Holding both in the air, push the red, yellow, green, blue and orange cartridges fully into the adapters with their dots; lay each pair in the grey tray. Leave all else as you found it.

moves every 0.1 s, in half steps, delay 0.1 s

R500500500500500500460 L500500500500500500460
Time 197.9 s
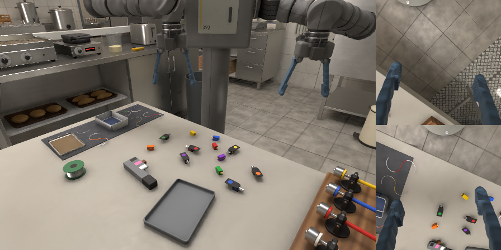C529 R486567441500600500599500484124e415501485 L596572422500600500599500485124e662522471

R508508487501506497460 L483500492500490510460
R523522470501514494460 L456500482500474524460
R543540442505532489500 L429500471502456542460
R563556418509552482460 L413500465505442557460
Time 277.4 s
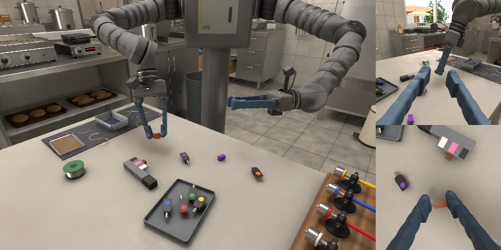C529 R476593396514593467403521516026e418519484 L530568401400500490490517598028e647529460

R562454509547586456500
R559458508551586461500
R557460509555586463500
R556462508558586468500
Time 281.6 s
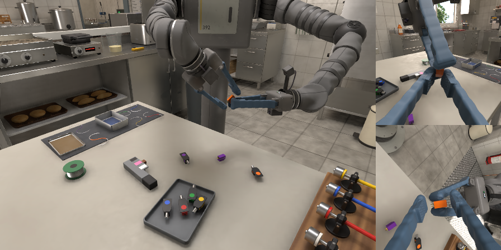C529 R531566403561571537569430520041e477514461 L530568401400500490490517598010e647529460

R459468479472482495500
R454476483462478494500
R454482485457474493490
R454494483444464492500 L513496508
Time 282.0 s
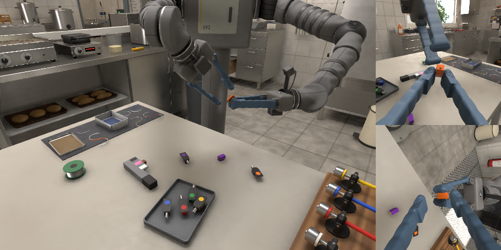C529 R524561399560574532565433535041e471510461 L530568401400500490490517598010e647529460

R457510476429452492500 L528492520
R473528470419444495500 L551486536
R498540465415438500500 L566480547
R520544462414436505500 L576476555
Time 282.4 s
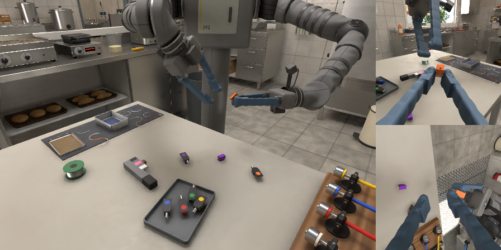C529 R517562395556581517548452573031e454512464 L534567403401500490490517598010e651528463

R529546461416434511500 L581474559
R530542463419432516500 L581474559e567464559
R530542465420432521500 L581474559
R532540466421432527500 L573476554
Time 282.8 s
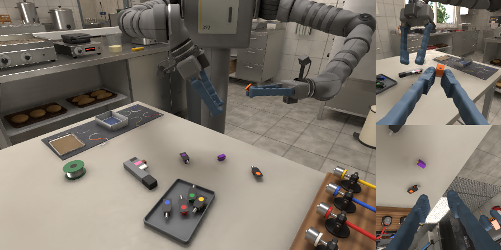C529 R521570389550587495513498599031e449517466 L548563413401500489490517598010e664523473

R532540466425432532500e499524506 L563480547
R532538466427430538500 L552484537
R534540468430430543500 L541488528
R535538466432432549500 L525492519
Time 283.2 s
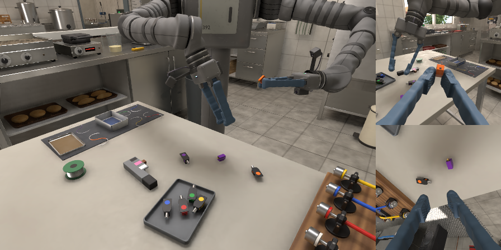C529 R526577383540588474468540586031e449520467 L560559422401500490490517598010e673518483

R535540466435434554500
R536540464438434559500
R539542464443436563500
R542544462447438568500
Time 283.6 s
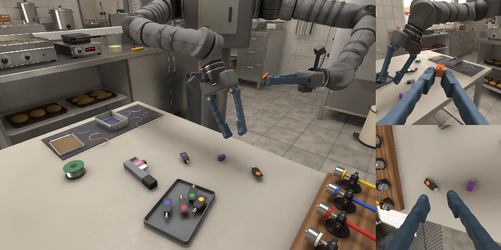C529 R532584377528584453425550544031e454521465 L563558424400500490490517598010e675517486

R545548460449440571500
R547548459455446569500
R546546461462456562500
R536534471474470544500
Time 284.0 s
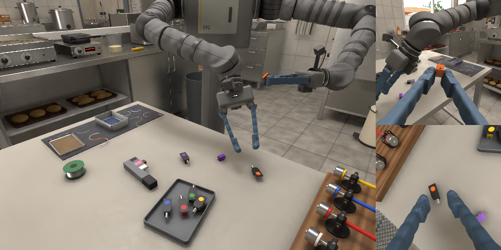C529 R540592370516576437402520500031e467520462 L563558424400500490490517598010e675517486

hold
R504506492494496509500
hold
hold
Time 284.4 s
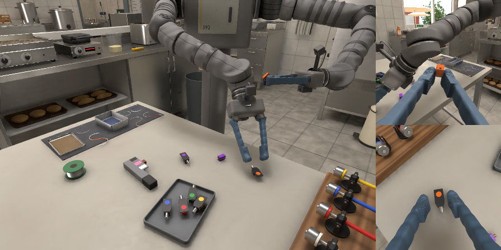C529 R544597366510571430401500485031e477522462 L563558424400500490490517598010e675517486

hold
hold
R501520494
R501536487
R502544484
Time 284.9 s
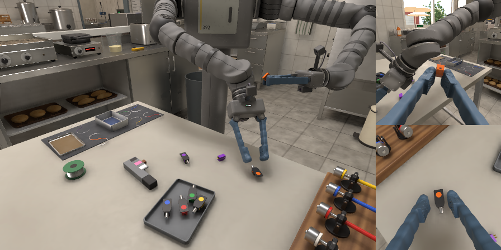C529 R544597366510571430401500486031e478523462 L563558424400500490490517598010e675517486

R501536487500500500468
R501524494
R499510496
hold
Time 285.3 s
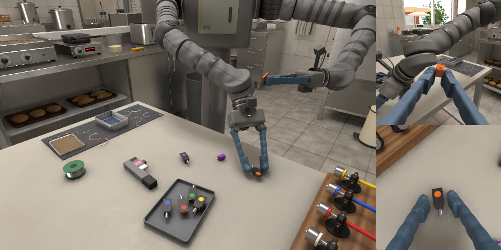C529 R545604364510571430401500486031e482528464 L563558424400500490490517598010e675517486

hold
hold
R500496500
R499478503499494498500
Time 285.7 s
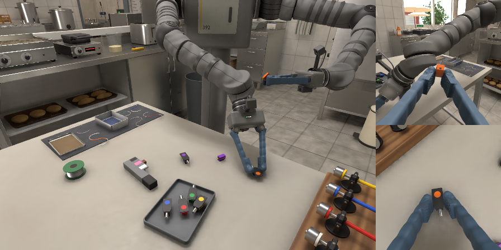C529 R545604364510571430401500486018e482528464 L563558424400500490490517598010e675517486

R494456509499486496500 L499500498
R480442523498462489500 L485504488
R468440541499440484500e343460508 L471508479
R465452545495436482500e349468516 L462512473
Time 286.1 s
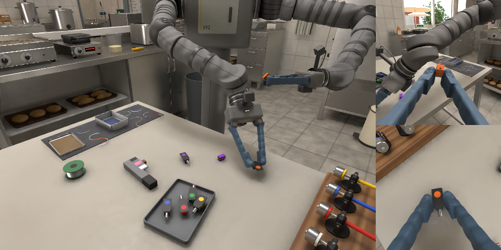C529 R544599365517570431403501477018e474524463 L563559424400500490490517598010e674517485

R472464541493444483500e384478521 L460512474
R479476533494452485500e415492521 L466512475
R480480528493456486500e433500522 L466510475
R481480525493458486500e439516524 L466510475
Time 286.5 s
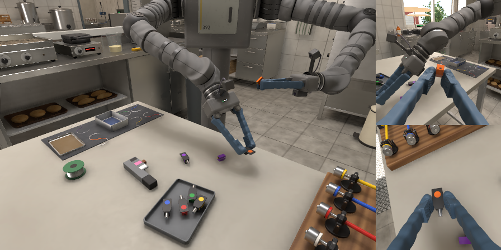C529 R539592372546565440416508446018e452520466 L556561419400500491491517598010e670520479

R482482524490462485500 L467510476
R484482523487464485500 L467510476
R484484523487464485500 L467510476
R482484524487464485500e476594543 L467510476
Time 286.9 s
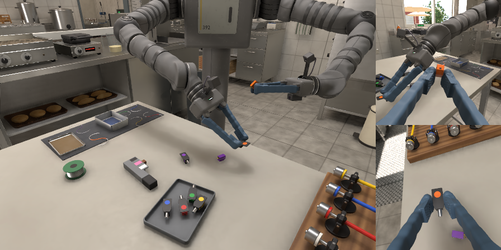C529 R535589377563558449432511428018e442525470 L550562415400500491491517598010e665522474

R482484527486462483500e490596543 L464510476
R476482533481454479500e505598543 L458512470
R471478539476446472500e524588535 L451516463
R467474547472440466500e540568519 L445518462
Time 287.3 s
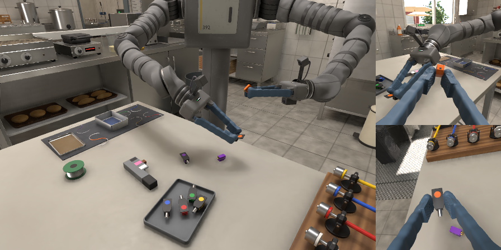C529 R532586381579548462451511413018e439541477 L544564410400500491491517598010e660525469

R462468555466436460500 L445516462
R462462562462436455500 L450514466e452512465
R464454561465444456500 L461512471
R470450559469452458500 L470510477
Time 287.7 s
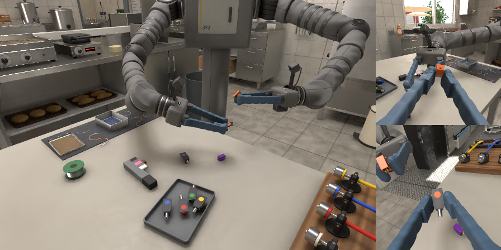C529 R526582390596525487487500401018e447549478 L535567404400500491491517598010e651528463

R483450550475464466500 L480506485
R503452537483476478500 L490504492
R514462524490486490500
hold
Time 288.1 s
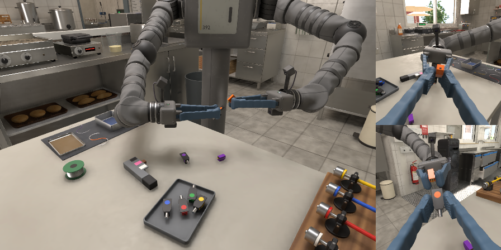C529 R522573398600502507508485401018e457544473 L531568401400500490491517598010e647529460

L500500500
hold
R500500500500500500500
hold
R502500499
R507498500500502500500
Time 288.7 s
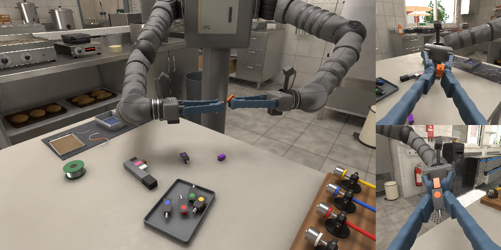C529 R523571400599501510510483402018e456544473 L530568401400500490490517598010e647529460

R513494501499504503500
R514490503
R514486503
R515486504
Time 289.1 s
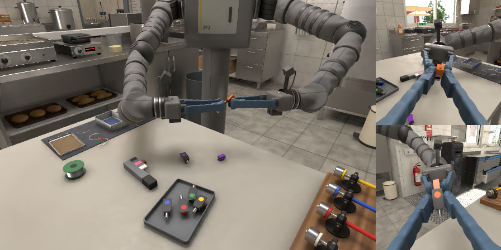C529 R525570400600502509509483402018e453546474 L530568401400500490490517598010e647529460

R515486504
R517486503
R519486504
R522486504
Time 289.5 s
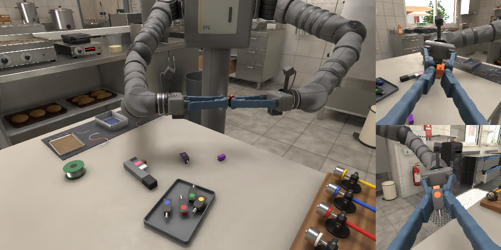C529 R527568401600502508509483402018e451547476 L531568401400500490490517598010e647529460

R523486506
R523488506
hold
R509496503
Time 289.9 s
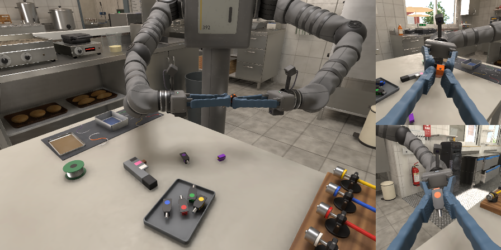C529 R529566401600503508508483402018e450547477 L532568401400499490490517598010e647529460

R498502501
R496502501
R494504499
hold
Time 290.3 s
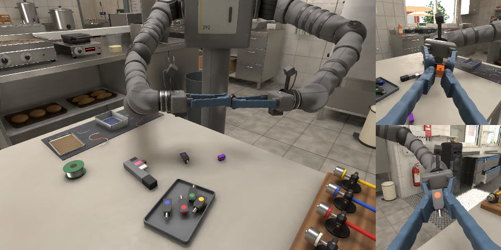C529 R529566401600502508509483402018e450547476 L531568401400500490490517598010e647529460

hold
R500502500500500500500
hold
hold
L500498500500500500518
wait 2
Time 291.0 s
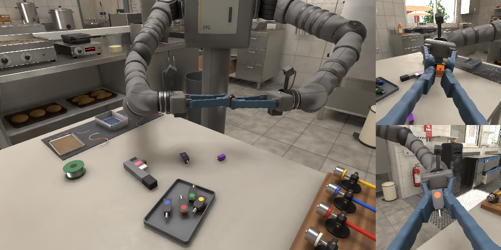C529 R529566401600502509509483402018e451547476 L531569401400500490490517598010e647529460

hold
hold
L500502500
R485502496501502502500
